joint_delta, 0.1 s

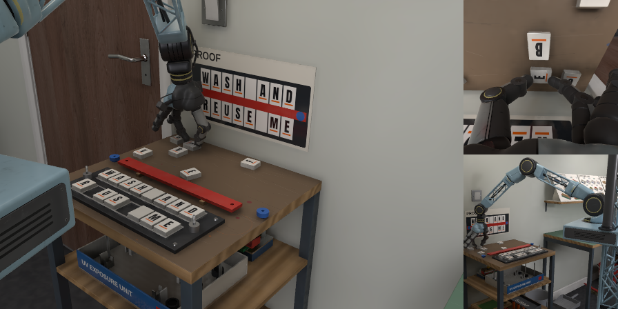R joints -2 60 10 75 -22 38 -48, 907 94 36, 16 -6 -98, 33 95 -1, 28, tips 0 -27 176, 30 124 157, 0 25 178, -30 123 158. Torso joints 553. Base. Camera -215 -483 524, 85 34 -40, 38 -92 2

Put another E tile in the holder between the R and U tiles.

R499505499498499497501501t500500500i500501499m500500500r500503498 B500500500
